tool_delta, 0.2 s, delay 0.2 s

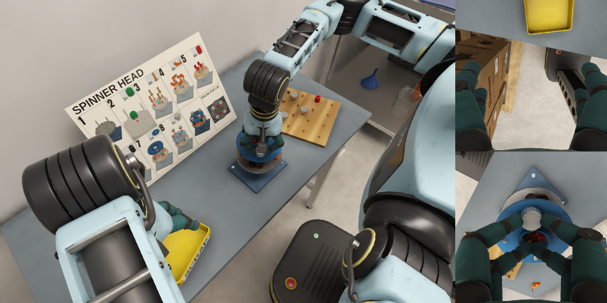R 56 578 416, 1 100 8, -100 0 9, 17, tips 18 -16 129, 19 17 131, -19 5 125, -19 -4 126. L -127 423 110, 0 100 0, 57 0 82, 112, tips 19 66 131, 19 -66 131, -19 -66 131, -19 66 131. Base. Camera 739, -4 82 56, 100 5 0

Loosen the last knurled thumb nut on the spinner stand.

R511518499489500366485t500536476i500449453m500464466r500536466 L500500500 B500500500
